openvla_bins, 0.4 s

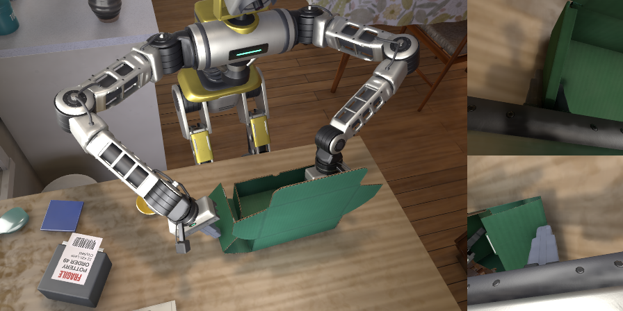R -46 192 956, 49 49 72, -84 48 24, 0. L 257 135 1073, 6 84 55, -95 22 -23, 9. Base. Camera 952, 6 -59 -81

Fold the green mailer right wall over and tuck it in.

140 120 121 125 130 128 0 128 128 128 128 128 128 0 128 128 128
